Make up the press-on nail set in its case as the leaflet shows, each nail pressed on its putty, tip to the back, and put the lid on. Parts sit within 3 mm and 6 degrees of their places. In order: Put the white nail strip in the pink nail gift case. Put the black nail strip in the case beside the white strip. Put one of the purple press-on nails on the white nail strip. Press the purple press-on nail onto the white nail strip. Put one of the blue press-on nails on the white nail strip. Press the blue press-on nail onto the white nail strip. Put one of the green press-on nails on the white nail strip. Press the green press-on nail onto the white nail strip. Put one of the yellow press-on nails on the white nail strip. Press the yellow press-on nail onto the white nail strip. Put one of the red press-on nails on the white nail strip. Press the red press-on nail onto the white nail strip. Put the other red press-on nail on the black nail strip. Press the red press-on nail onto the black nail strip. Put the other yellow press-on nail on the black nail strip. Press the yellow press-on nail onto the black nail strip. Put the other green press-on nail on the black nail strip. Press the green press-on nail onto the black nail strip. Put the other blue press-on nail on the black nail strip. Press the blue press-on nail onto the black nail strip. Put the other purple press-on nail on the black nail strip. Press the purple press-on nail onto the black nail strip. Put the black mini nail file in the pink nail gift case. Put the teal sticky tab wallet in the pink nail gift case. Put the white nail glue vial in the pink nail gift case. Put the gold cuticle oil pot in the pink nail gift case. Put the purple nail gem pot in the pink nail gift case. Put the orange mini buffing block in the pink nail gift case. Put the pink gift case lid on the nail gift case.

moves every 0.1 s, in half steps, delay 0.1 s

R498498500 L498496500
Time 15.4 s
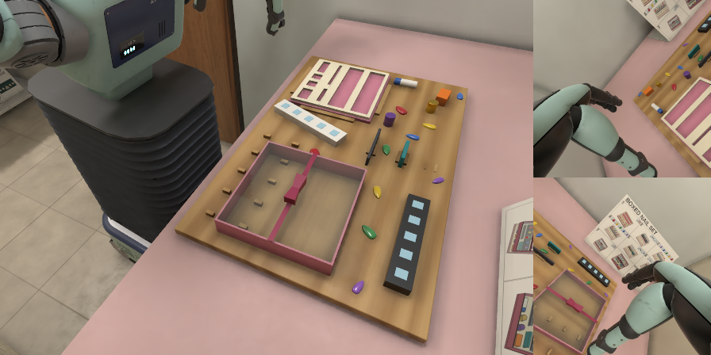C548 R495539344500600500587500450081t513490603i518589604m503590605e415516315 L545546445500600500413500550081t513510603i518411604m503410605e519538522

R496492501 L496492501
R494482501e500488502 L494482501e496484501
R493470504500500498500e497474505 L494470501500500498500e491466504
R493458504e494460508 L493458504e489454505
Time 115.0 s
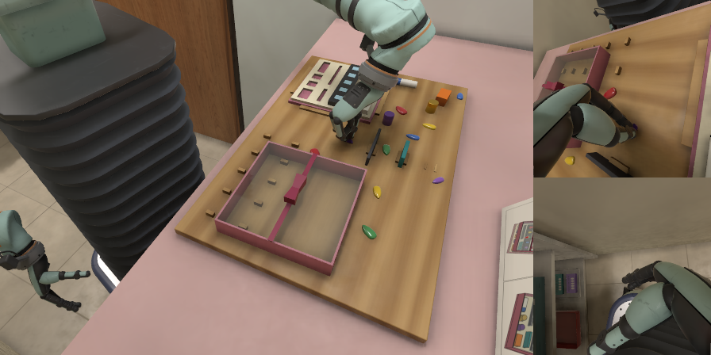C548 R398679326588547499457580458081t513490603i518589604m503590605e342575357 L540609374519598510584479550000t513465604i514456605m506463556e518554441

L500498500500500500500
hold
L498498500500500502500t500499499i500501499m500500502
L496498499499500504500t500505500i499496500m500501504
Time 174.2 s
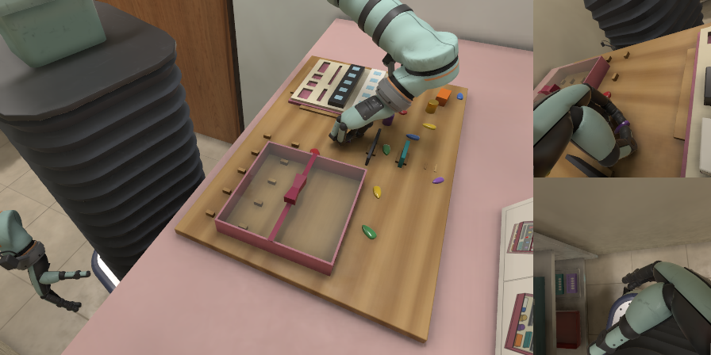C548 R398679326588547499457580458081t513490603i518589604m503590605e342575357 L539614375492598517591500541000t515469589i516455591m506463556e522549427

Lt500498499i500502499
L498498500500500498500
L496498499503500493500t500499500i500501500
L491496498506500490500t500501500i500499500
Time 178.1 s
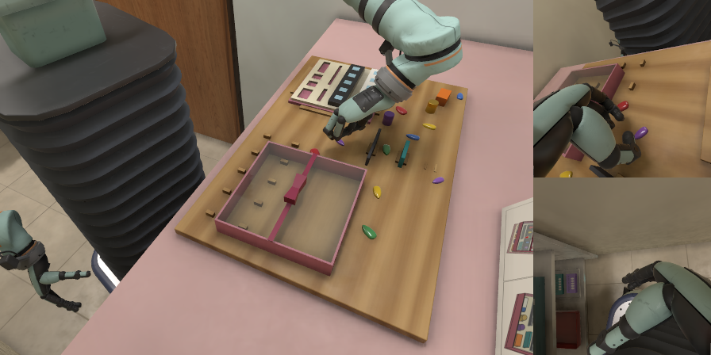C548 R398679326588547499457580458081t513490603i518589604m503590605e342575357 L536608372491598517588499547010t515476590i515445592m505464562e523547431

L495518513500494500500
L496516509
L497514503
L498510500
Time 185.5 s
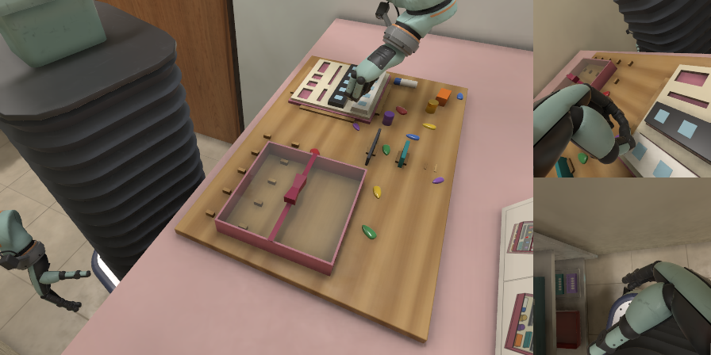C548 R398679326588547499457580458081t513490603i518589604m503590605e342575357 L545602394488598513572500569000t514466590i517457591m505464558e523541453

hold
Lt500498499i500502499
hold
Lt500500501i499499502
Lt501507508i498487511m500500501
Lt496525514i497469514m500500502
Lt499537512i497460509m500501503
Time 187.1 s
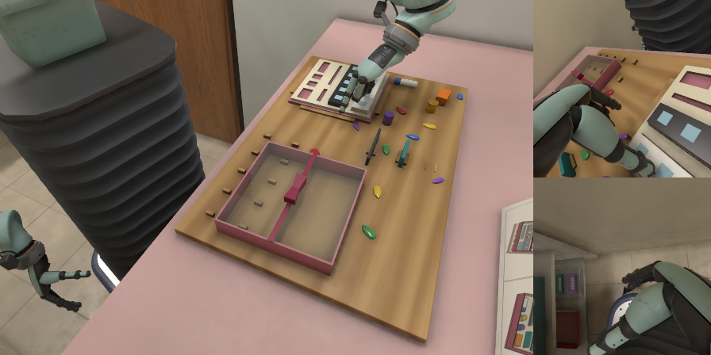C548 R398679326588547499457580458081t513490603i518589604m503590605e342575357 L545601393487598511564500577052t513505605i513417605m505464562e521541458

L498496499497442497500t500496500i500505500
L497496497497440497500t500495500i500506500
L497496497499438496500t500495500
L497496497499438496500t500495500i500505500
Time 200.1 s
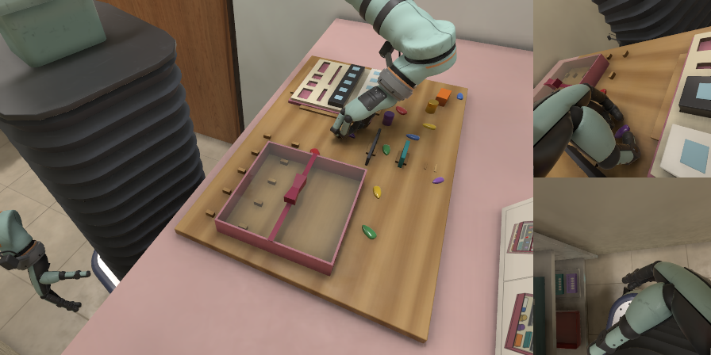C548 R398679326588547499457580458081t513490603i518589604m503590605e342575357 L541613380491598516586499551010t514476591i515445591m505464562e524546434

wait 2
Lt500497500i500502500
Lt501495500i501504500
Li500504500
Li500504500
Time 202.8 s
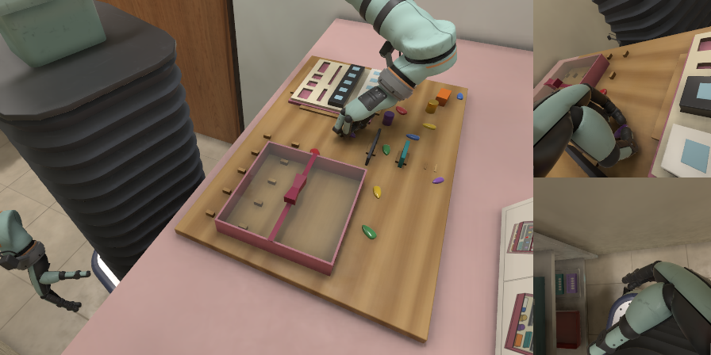C548 R398679326588547499457580458081t513490603i518589604m503590605e342575357 L541613380491598516586499551001t515471590i515452591m506462553e524546434

L495496495500498500500
L491496490500496500500
L491496486500496500500
L488498484500496500500t500497499i500503499
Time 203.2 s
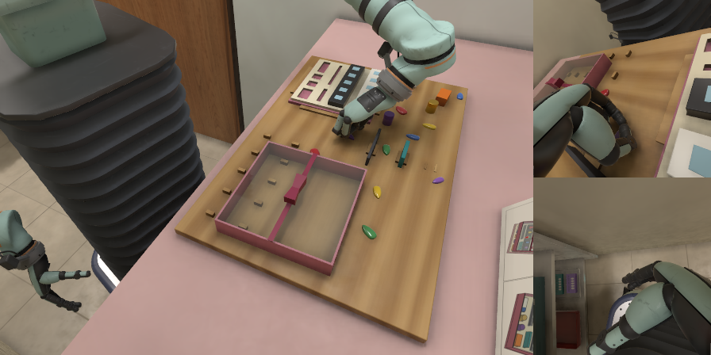C548 R398679326588547499457580458081t513490603i518589604m503590605e342575357 L540613378491598516585499553000t515467588i516457589m506462553e524546434

L485498481500494500500i500503500
L488496484t499499502i500501502m500501509
L494496493500498500500t500498502
Lt500497502
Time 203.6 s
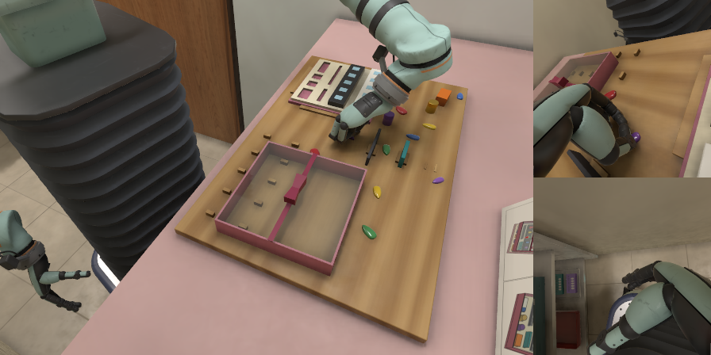C548 R398679326588547499457580458081t513490603i518589604m503590605e342575357 L538613375490598516584499555000t515467590i516457591m506464560e523547433

L498496500t500496500
L498488500t500499500i500499500
L498478500t500505500i499494500
L504472501500498500500t500510500i499490499
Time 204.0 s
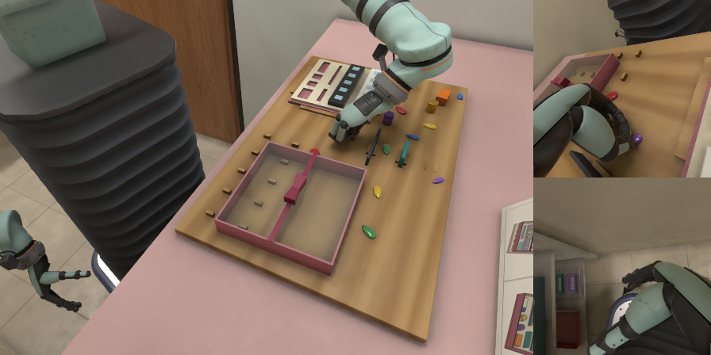C548 R398679326588547499457580458081t513490603i518589604m503590605e342575357 L538610375490598516583499555000t515468591i516453592m506463562e524546434

L515470503500494500500t500510501i499490500
L519476504t500507500i499494500
L519486504
L513494503
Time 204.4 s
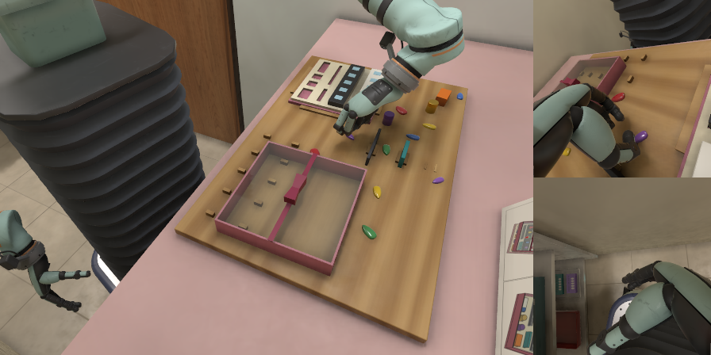C548 R398679326588547499457580458081t513490603i518589604m503590605e342575357 L542607375490598516582499557009t515476591i515445592m506463562e525544434

L504496501
L500496500500500500500
hold
hold
L493502506500502500500
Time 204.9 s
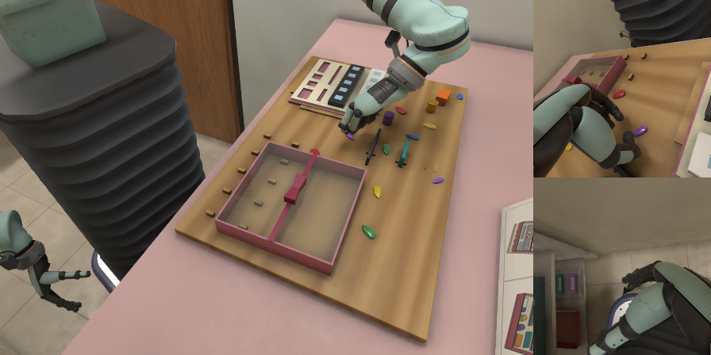C548 R398679326588547499457580458081t513490603i518589604m503590605e342575357 L543607375489598516582500557010t515476591i514445592m506463562e525543433

L490508509500506500500
L490510510501506498500
L492512510501506498500
L494514508
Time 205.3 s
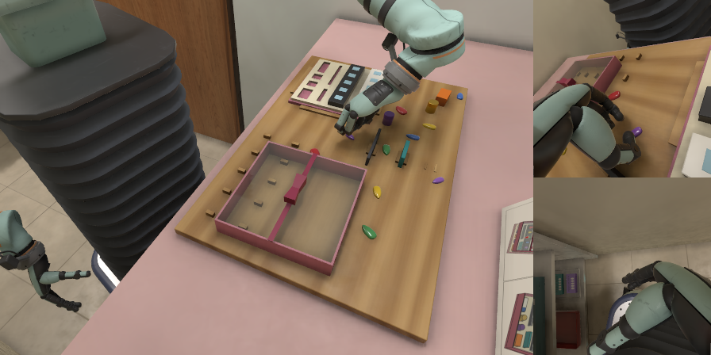C548 R398679326588547499457580458081t513490603i518589604m503590605e342575357 L542609377491598517584499554010t515476591i514445592m506463562e525545434

L495516505500504500500
L497514503
L497510503
L496508501
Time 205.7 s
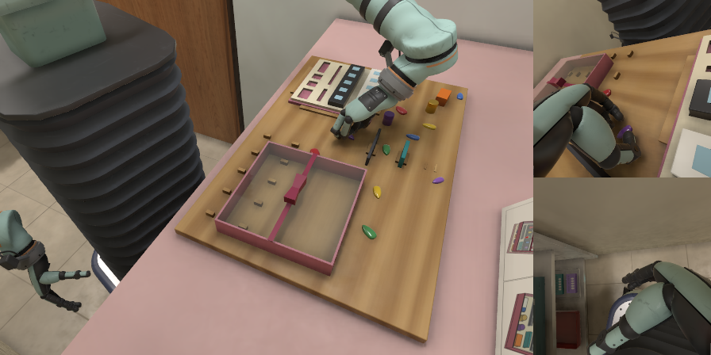C548 R398679326588547499457580458081t513490603i518589604m503590605e342575357 L541613378491598517585499552010t515476591i514445592m506463562e524546433

L498504500
L498502500
hold
Lt499500500
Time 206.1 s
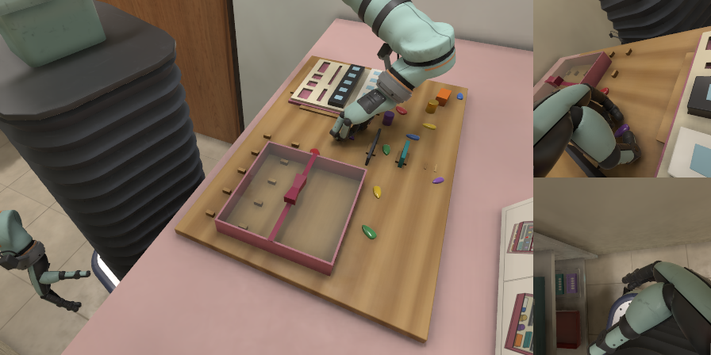C548 R398679326588547499457580458081t513490603i518589604m503590605e342575357 L541614378491598517585499552009t515476590i515445591m506463562e523547433

hold
Lt499497500i500502500
Lt500495500i501504500
hold
Li500504501
Li500504501
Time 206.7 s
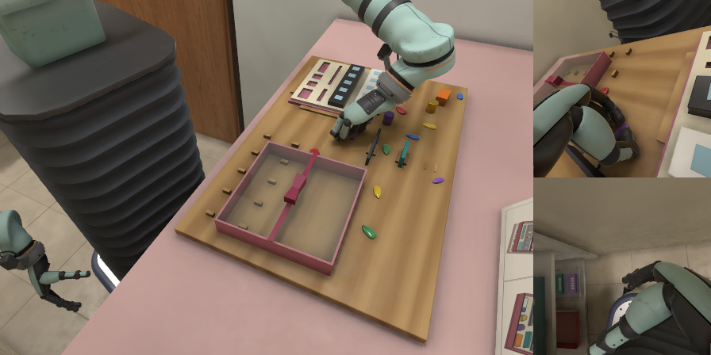C548 R398679326588547499457580458081t513490603i518589604m503590605e342575357 L541614378491598517585499552003t515472590i515449591m506463562e523547433

Li500504501
Lt500498501i501504501
Lt500501500i500500501
Lt501496498i501504498m500500499
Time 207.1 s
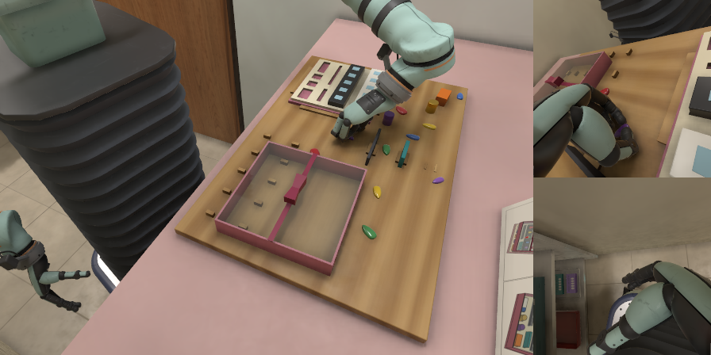C548 R398679326588547499457580458081t513490603i518589604m503590605e342575357 L541613378491598517585499552001t515471591i516452592m506463562e523547433

Lt501491495i502509494m500500497
Lt501487493i502512492
Lt501488493m500500497
Lt501487493i500513492m500500497
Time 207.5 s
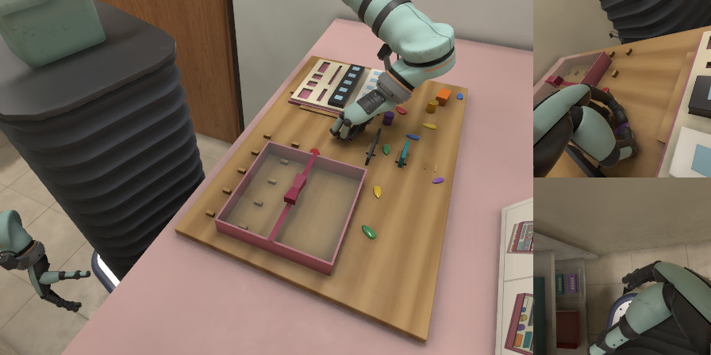C548 R398679326588547499457580458081t513490603i518589604m503590605e342575357 L541614378491598517585499552001t515471590i517452591m506463559e523547433

Lt502487493
Lm500500497
hold
hold
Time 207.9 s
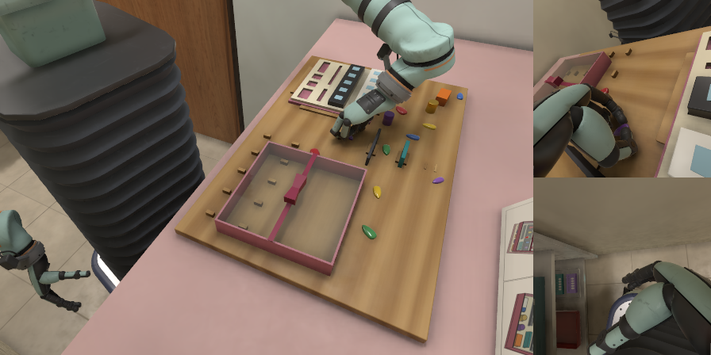C548 R398679326588547499457580458081t513490603i518589604m503590605e342575357 L541614378491598517585499552001t514471590i517452591m506463555e523547433

Lm500500498
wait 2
L500498500m500499499
hold
L500496500
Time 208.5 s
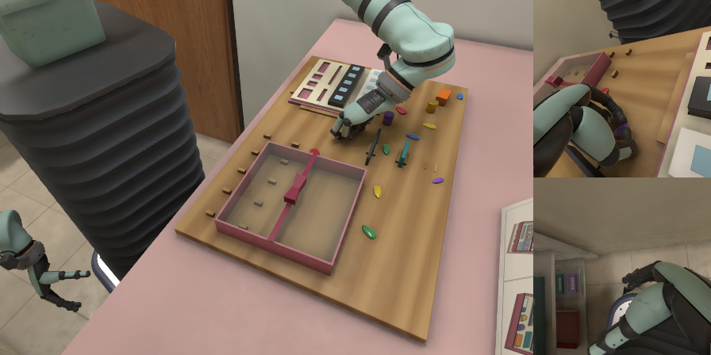C548 R398679326588547499457580458081t513490603i518589604m503590605e342575357 L541614378491598517585499552001t514471590i517452592m506462553e523547433

L500494500t503488494i501512493
L498492500t503489495i501511494
L498492500t502493496i500507496m500500499
Lt501494497i500506497
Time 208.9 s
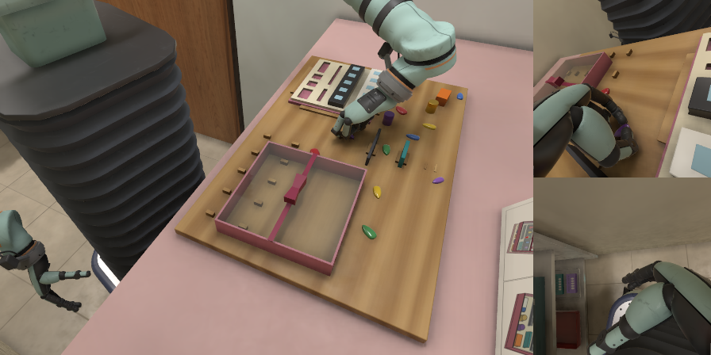C548 R398679326588547499457580458081t513490603i518589604m503590605e342575357 L541613378491598517585499552002t516472591i516453592m506462553e524546434

hold
hold
L498496499
L495496495
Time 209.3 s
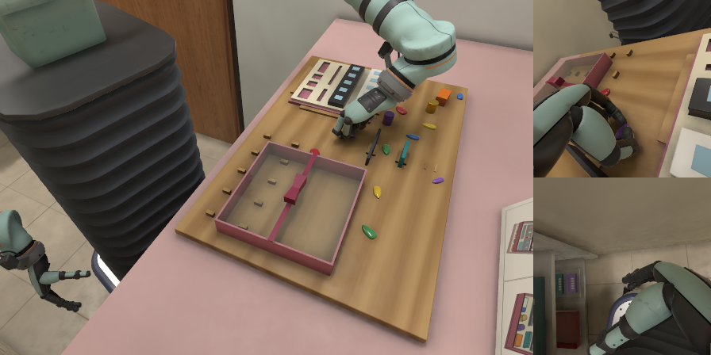C548 R398679326588547499457580458081t513490603i518589604m503590605e342575357 L541613378491598517585499552002t516472591i515453592m506462552e524546433

L492498492
L491498490
L491496488
L491496488
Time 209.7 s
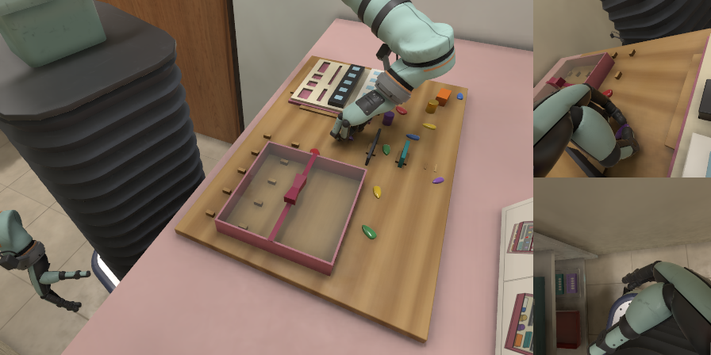C548 R398679326588547499457580458081t513490603i518589604m503590605e342575357 L539613376491598517585499552002t516472591i515453592m506462552e523547432

L491496488
L491496488
L492496492
L494498493
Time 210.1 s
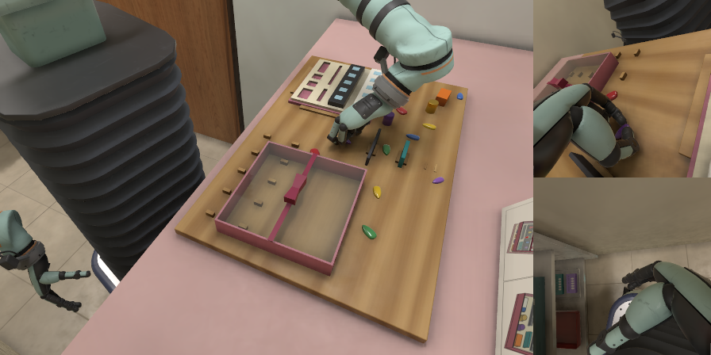C548 R398679326588547499457580458081t513490603i518589604m503590605e342575357 L538613373491598517585499552002t516472591i515453592m506462552e523547431

hold
hold
L498496500
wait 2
L501496504
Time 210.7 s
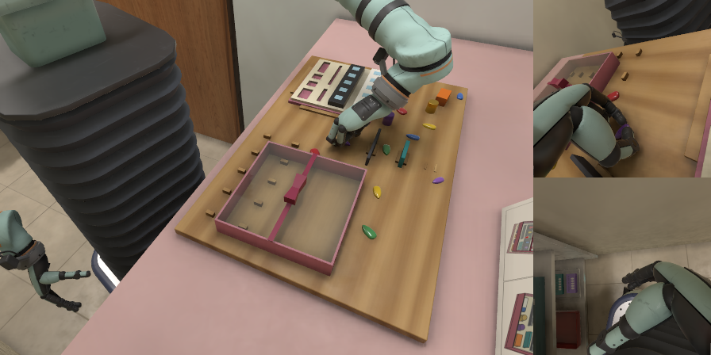C548 R398679326588547499457580458081t513490603i518589604m503590605e342575357 L537613373491598517585499552002t516472591i515453592m506462552e523547431

L502496508
L502496510
L505496511
L506496515
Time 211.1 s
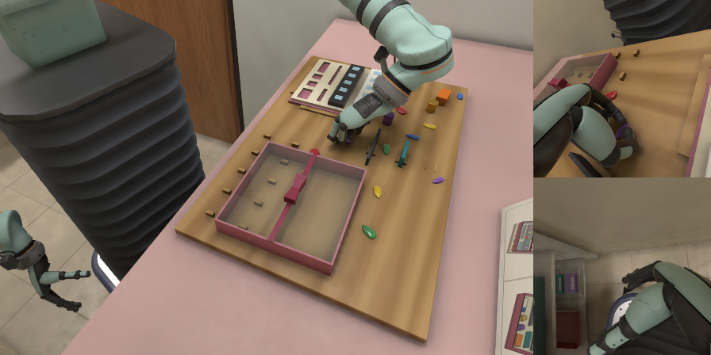C548 R398679326588547499457580458081t513490603i518589604m503590605e342575357 L539613375491598517585499552002t516472591i515453592m506462552e523547432

L506496515
L506496515
L506498515
L505498513
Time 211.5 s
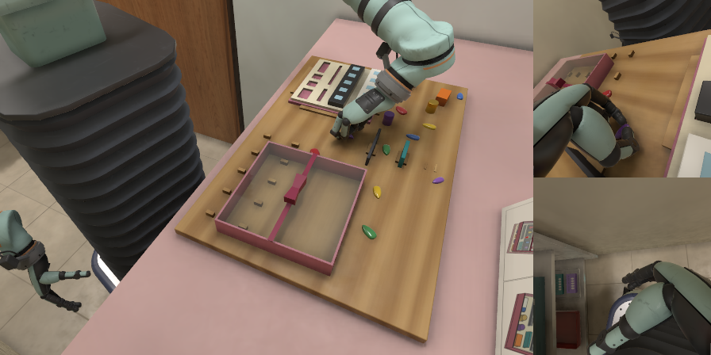C548 R398679326588547499457580458081t513490603i518589604m503590605e342575357 L540613378491598517585499552002t516472591i515453592m506462552e524546434

L505496513
L503496512
L502496508
L501496504
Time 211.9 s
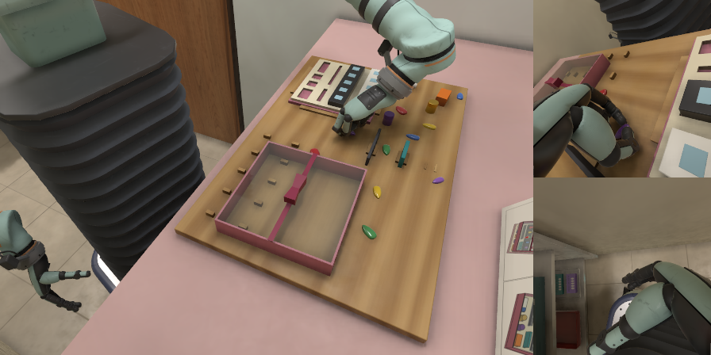C548 R398679326588547499457580458081t513490603i518589604m503590605e342575357 L541613380491598517585499552002t516472591i515453592m506462552e524546435

hold
hold
L498494500
L498490500
L498488500
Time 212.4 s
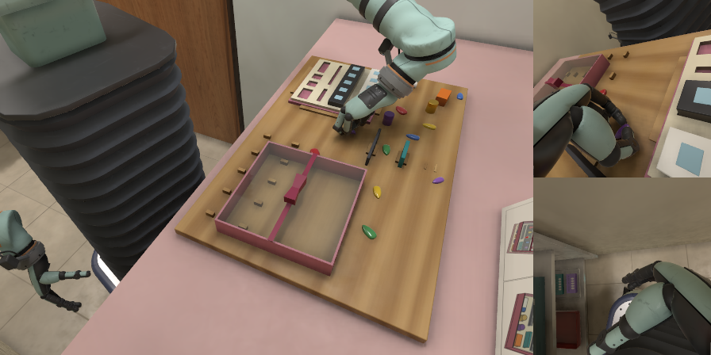C548 R398679326588547499457580458081t513490603i518589604m503590605e342575357 L541612381491598517585499552002t516472591i515453592m506462552e524546436

L498486500
L498484500
L498484500
L500484502
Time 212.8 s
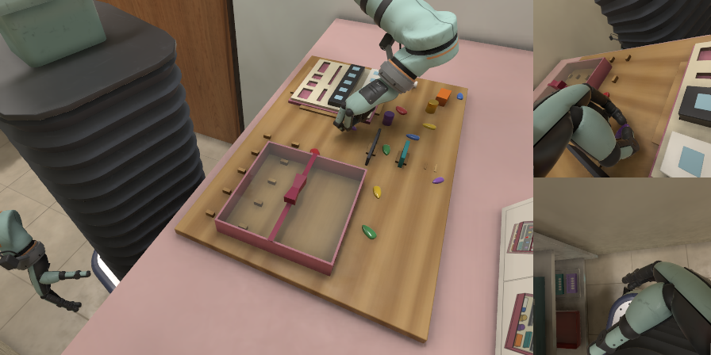C548 R398679326588547499457580458081t513490603i518589604m503590605e342575357 L541609381491598517585499552002t516472591i515453592m506462552e524545437

L501486504500498500500
L501486506t499494497m500500501
L502486508500498500500
L502488510500496500500
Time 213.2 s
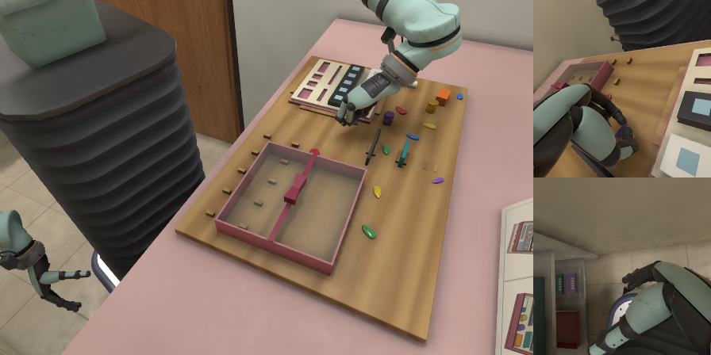C548 R398679326588547499457580458081t513490603i518589604m503590605e342575357 L542607382491598517585498553002t515472591i515453592m506462553e525543439

L503492514500494500500
L503494514
L503496514500496500500
L505496513500496500500
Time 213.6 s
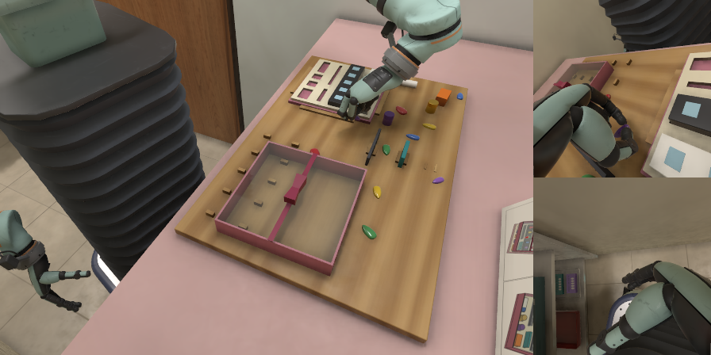C548 R398679326588547499457580458081t513490603i518589604m503590605e342575357 L543606385490598516583499556002t515471591i515452592m506462553e525543442

L505496513500496500500
L505496513500496500500
L503496514500494500500
L503498514
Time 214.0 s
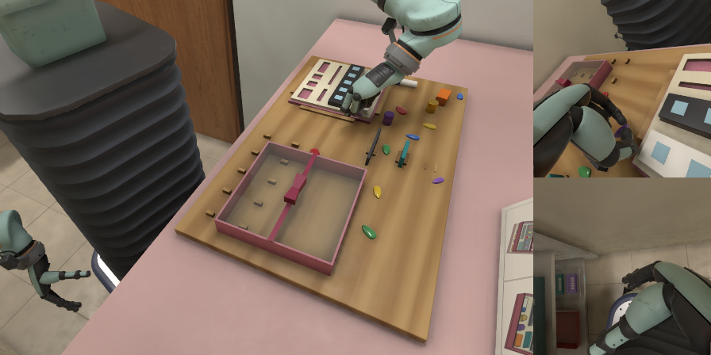C548 R398679326588547499457580458081t513490603i518589604m503590605e342575357 L544606388490598516580499559002t515471591i515452592m506462553e525542444

L505498513500496500500
L505496513500494500500
L503496512500494500500
L503496512500496500500
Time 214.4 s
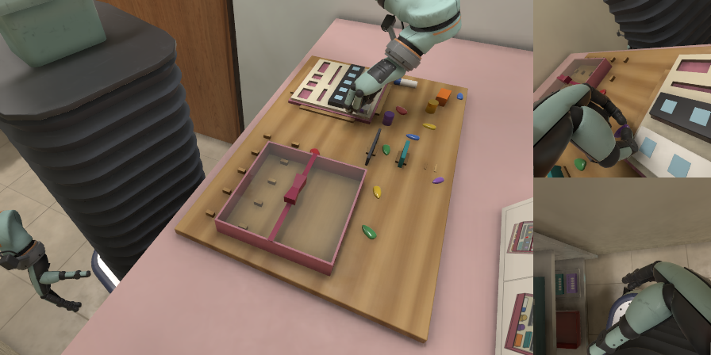C548 R398679326588547499457580458081t513490603i518589604m503590605e342575357 L546606390489598516578499562002t515471591i515452592m506462553e524542446

L505496513500496500500
L505498513500496500500
L503498514500496500500
L503496514500496500500
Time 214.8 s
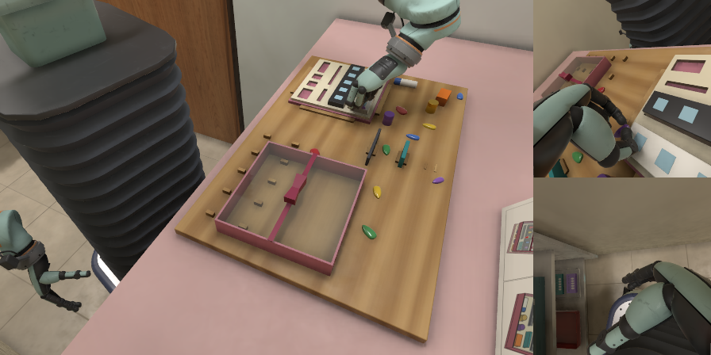C548 R398679326588547499457580458081t513490603i518589604m503590605e342575357 L547606394488598515576499565002t515471591i515452592m506462553e524541448

L503496514500496500500
L505496513500494500500
L505496513
L503498514500496500500
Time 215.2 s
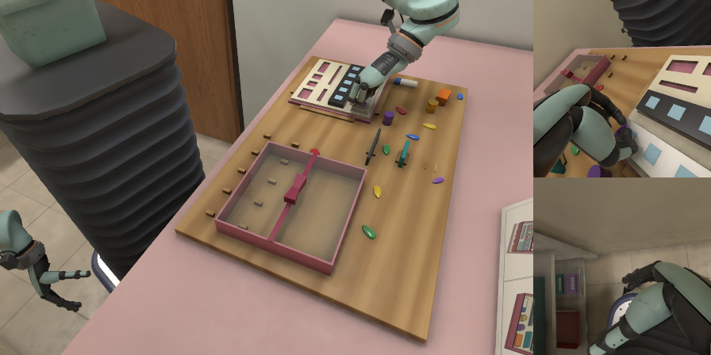C548 R398679326588547499457580458081t513490603i518589604m503590605e342575357 L548606396488598515574499567002t515471591i515452592m506462553e524541450

L503498514500494500500
L505496511500494500500
L505496511500496500500
L503496514500496500500
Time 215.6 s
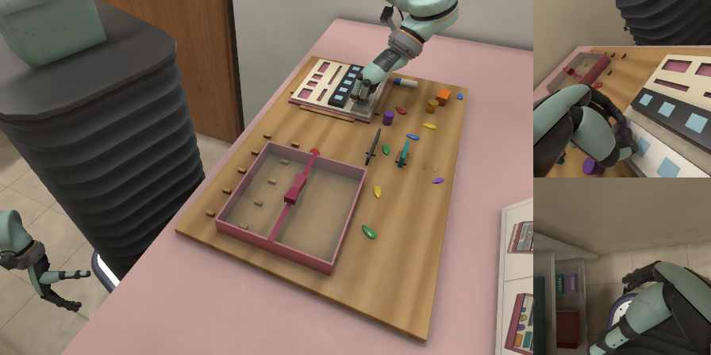C548 R398679326588547499457580458081t513490603i518589604m503590605e342575357 L550606399487598514571499570002t515471591i515452592m506462553e523540452

L503496512502496500500
L502498508
hold
hold
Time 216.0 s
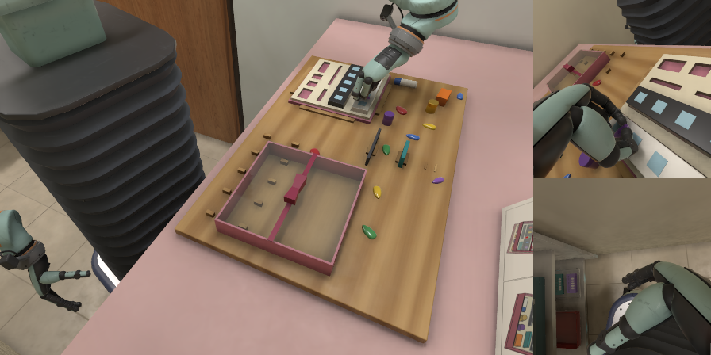C548 R398679326588547499457580458081t513490603i518589604m503590605e342575357 L550606401487598515570499571002t515471591i515452592m506462553e523540453

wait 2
L500496502500498498500
L501496506
L502496508498498500500
L502496508498496500500
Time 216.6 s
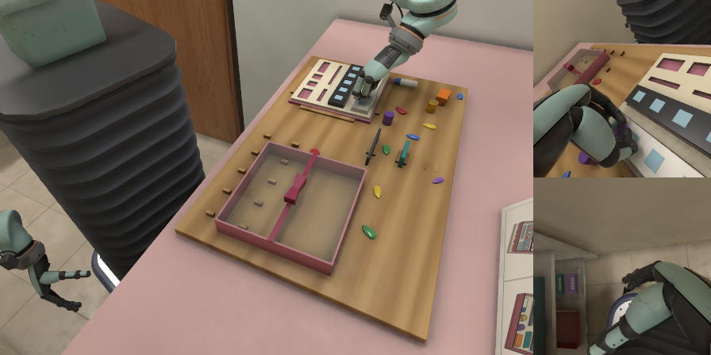C548 R398679326588547499457580458081t513490603i518589604m503590605e342575357 L551606402487598514569499572002t515471591i515452592m506462553e523540454

L503496512500496500500
L503496514502496500500
L503498512500494500500
L503498512500494500500
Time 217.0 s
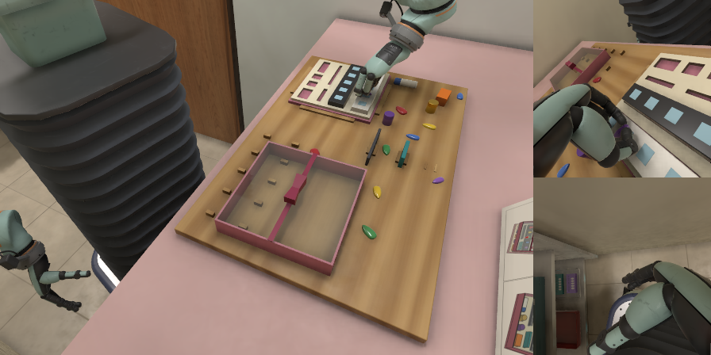C548 R398679326588547499457580458081t513490603i518589604m503590605e342575357 L552606405486598513566499575002t515471591i515452592m506462553e522539456

L505496513500496500500
L505496513500496500500
L505496511500496500500
L503496512500496500500
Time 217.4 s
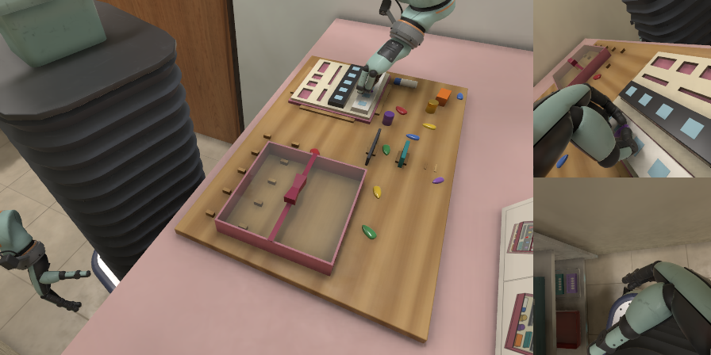C548 R398679326588547499457580458081t513490603i518589604m503590605e342575357 L554606408486598513563499577002t515471591i515452592m506462553e522539458

L503498514500496500500
L503498514500496500500
L505496511500494500500
L505496511
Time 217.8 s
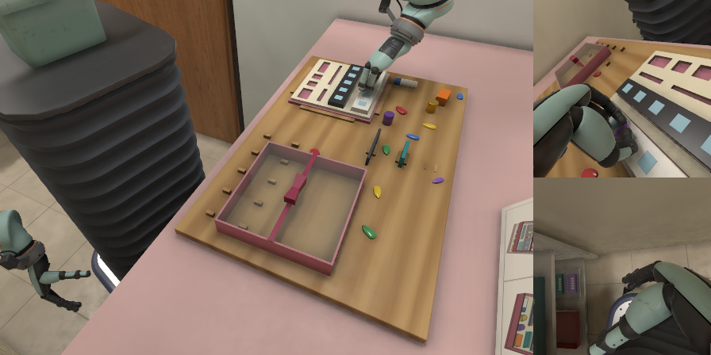C548 R398679326588547499457580458081t513490603i518589604m503590605e342575357 L555606410485598512561500579002t515471591i515452592m506462553e521539459

L503496514500496500500
L503496514500496500500
L505496511502496500500
L505496511502494500500
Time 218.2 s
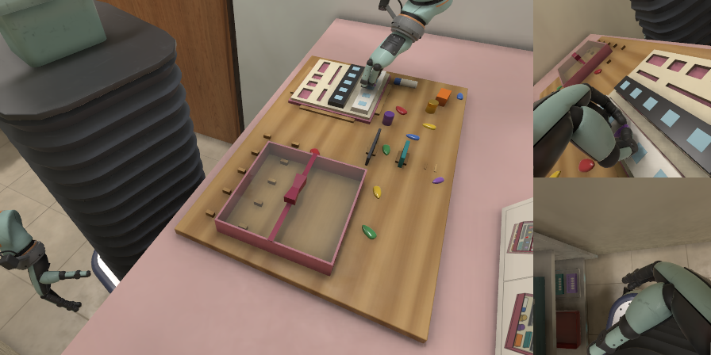C548 R398679326588547499457580458081t513490603i518589604m503590605e342575357 L556606413485598512558499581002t515471591i515452592m506462553e521538460

L503496512
L503498514500496500500i502507495
L505498513500496500500
L505496511500496498500
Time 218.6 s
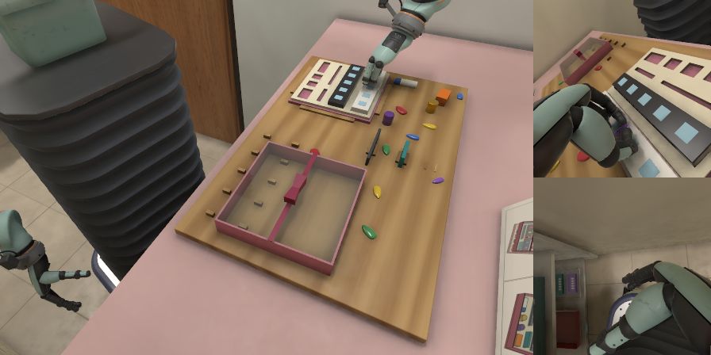C548 R398679326588547499457580458081t513490603i518589604m503590605e342575357 L557606417484598511555499583002t514472591i517453591m506462553e521538461

L503496512500494498500
L503496512500494500500i500505497
L505496511500496500500
L505496513500496500500
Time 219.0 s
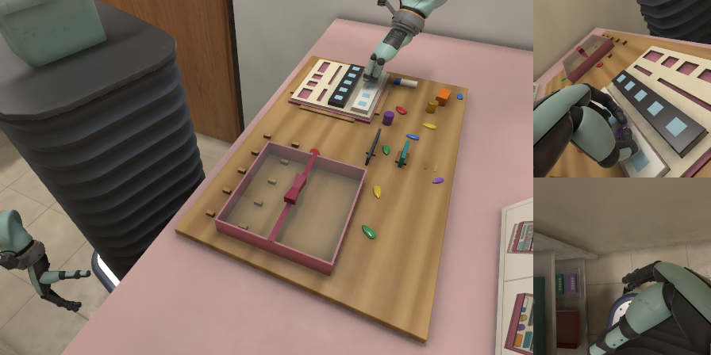C548 R398679326588547499457580458081t513490603i518589604m503590605e342575357 L559606419484598511552499585002t514472591i516453591m506462553e520537463

L505496513500496500500
L505496511500496500500
L503498512500496500500
L503498512500496500500
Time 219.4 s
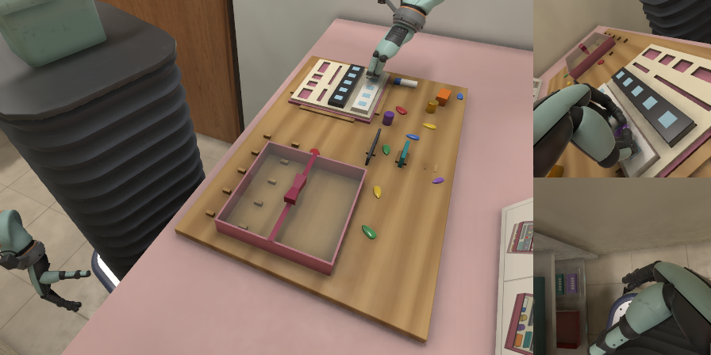C548 R398679326588547499457580458081t513490603i518589604m503590605e342575357 L560606422483598510549500587002t514472591i516453591m506462553e520537464

L503496512500494500500
L503496512
L505496511500496500500
L505496511500496500500t502493497i500505498
